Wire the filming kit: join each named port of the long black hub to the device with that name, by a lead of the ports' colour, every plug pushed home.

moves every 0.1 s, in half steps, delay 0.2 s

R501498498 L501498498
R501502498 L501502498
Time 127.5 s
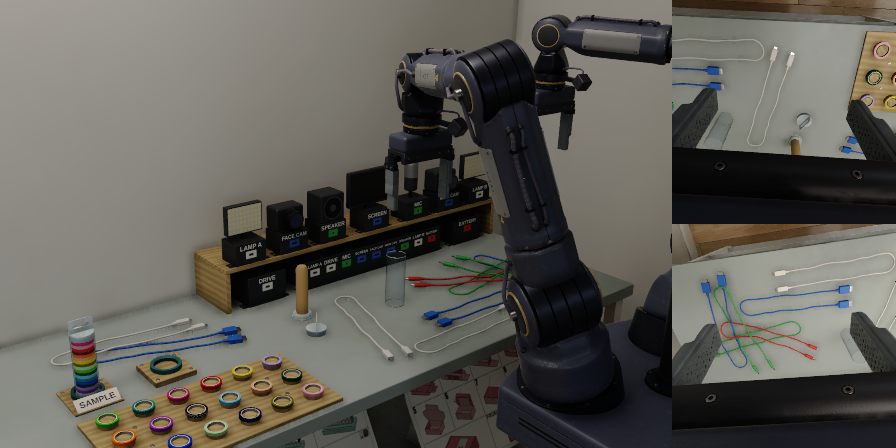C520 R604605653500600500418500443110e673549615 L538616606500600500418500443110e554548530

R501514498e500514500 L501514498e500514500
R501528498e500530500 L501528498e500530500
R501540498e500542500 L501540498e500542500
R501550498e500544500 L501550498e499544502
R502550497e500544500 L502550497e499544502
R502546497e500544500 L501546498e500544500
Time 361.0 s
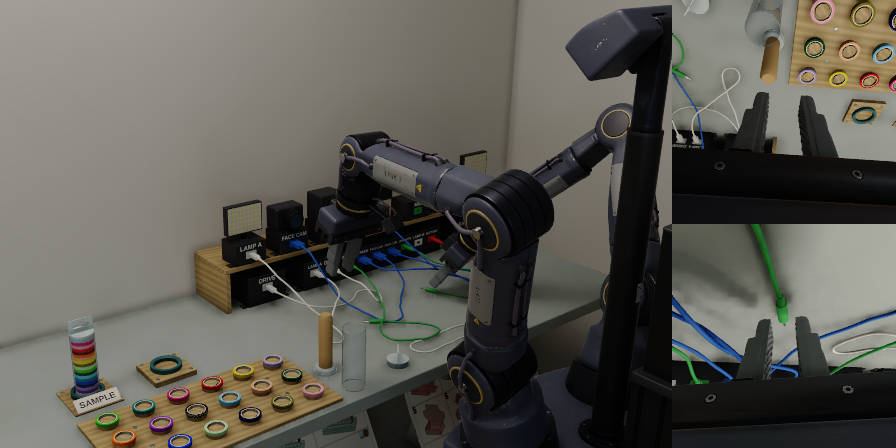C520 R558694690450582530449500414024e641594653 L502639583482595525420500440025e556585503

hold
hold
R503498499501498498476
hold
R502500501500500500500
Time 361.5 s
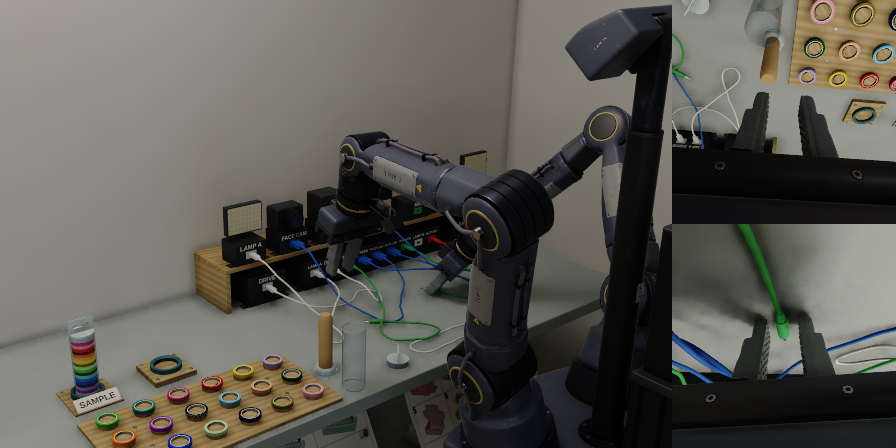C520 R557697690450582530449500414024e639595654 L502639583482595525420500440025e556585503

hold
hold
hold
hold
hold
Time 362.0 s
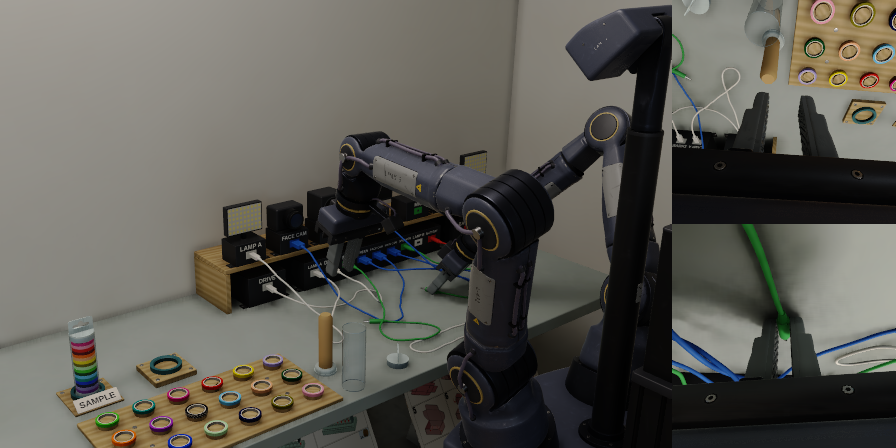C520 R557697691450582529449500414009e640595654 L502639583482595525420500440025e556585503

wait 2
R501486498
R501470498
R501448498
R499432497
R488422492500502500500
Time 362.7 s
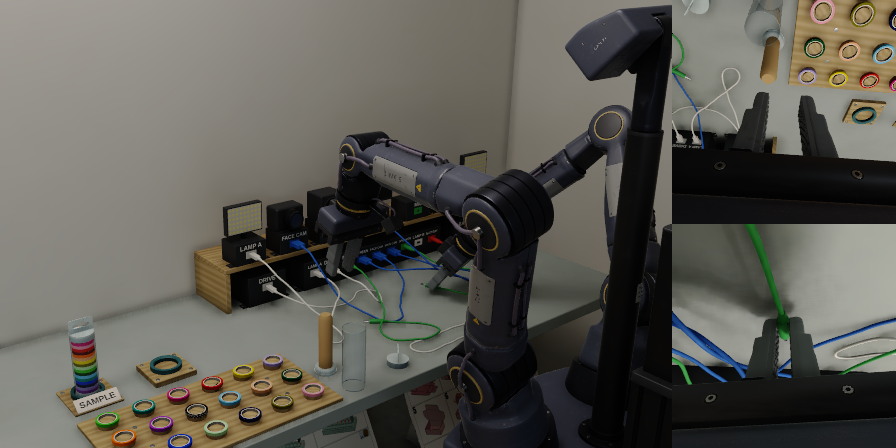C520 R557691691451582530449500414009e643594653 L502639583482595525420500440025e556585503

R474422482500506500500e511486481
R445438467500514500500
R421458455500520500500
R406466450500524500500
R401466456502524501500
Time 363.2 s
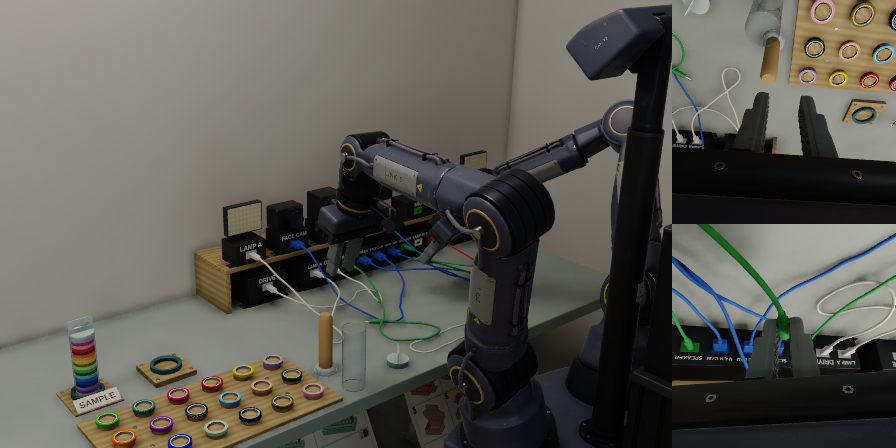C520 R546675685454582534442500419009e641590648 L502639583482595525420500440025e556585503

R400472482502524501500
R398476510500526500500
R403482538499524502500
R414486555501518503500
R428492562502512501500e428552520
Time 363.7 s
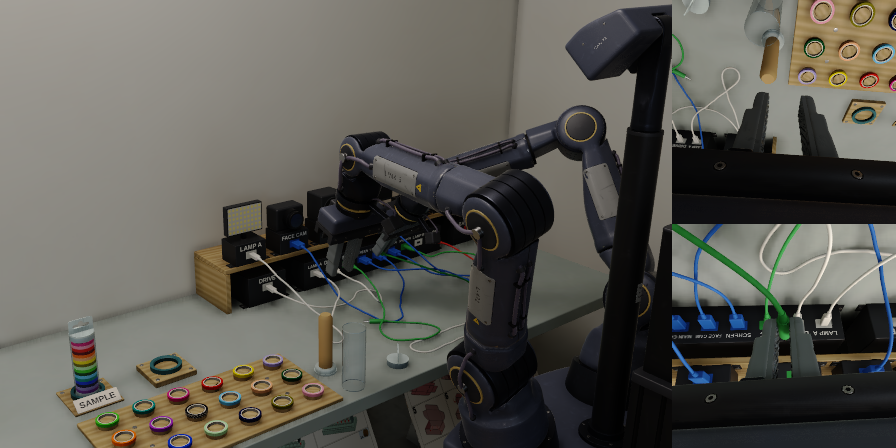C520 R520668683463582543425500434009e616595648 L502639583482595525420500440025e556585503

R443496558502508501500e440552519
R460498548e457542516
R476498532
R490496518
hold
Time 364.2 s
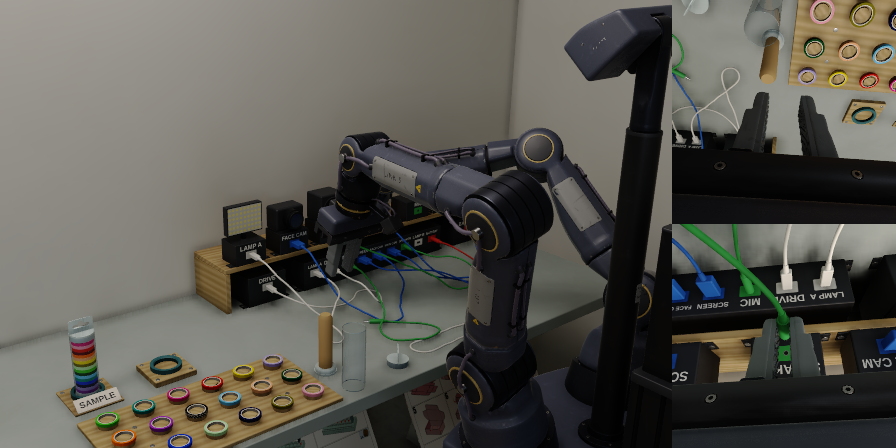C520 R506667696465582546421500439009e602607652 L502639582482595525420500440025e556586502

hold
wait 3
R501496503
R499494504
R498494506
R495494507
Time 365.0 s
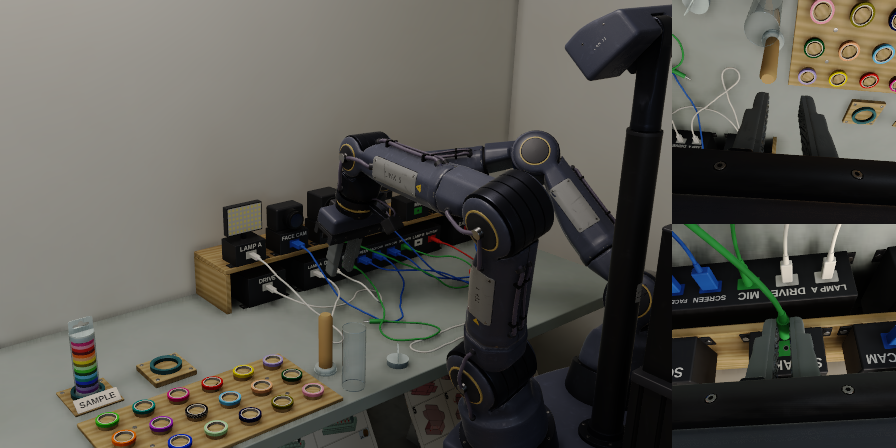C520 R505667697465582546421500439009e601607652 L502639582482595525420500440025e556585502

R494496508
R495498507
R495498507
R495498507
R493498510
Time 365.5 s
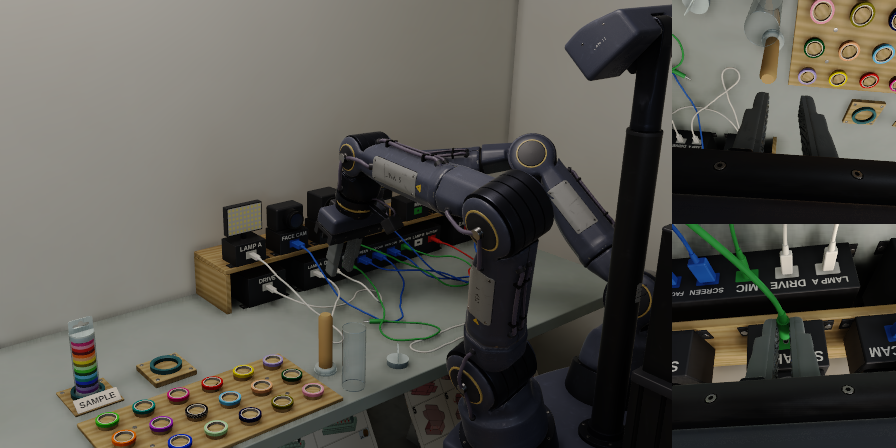C520 R504666699465582546421500439009e600609653 L502639582482595525420500440025e556585502

R493498510
R494498513
R492498512
R490500515
R489500516
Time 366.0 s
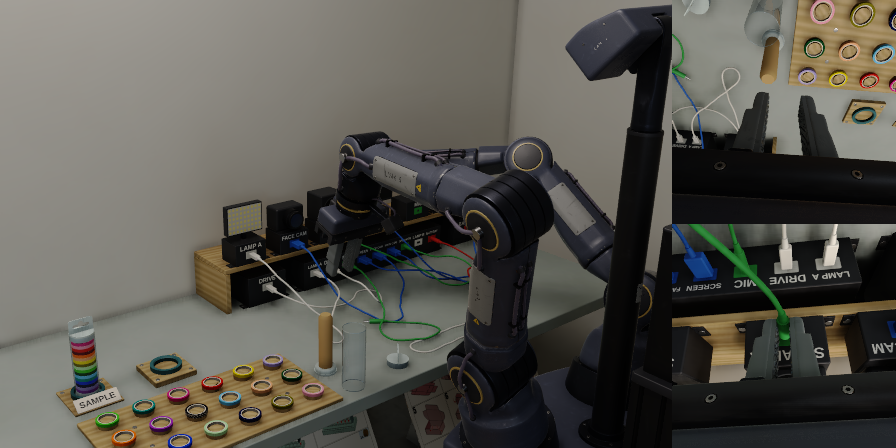C520 R503666700466582545421500439009e598611653 L502639582482595525420500440025e556585503

R487500518503498502500
R485500521
hold
hold
hold
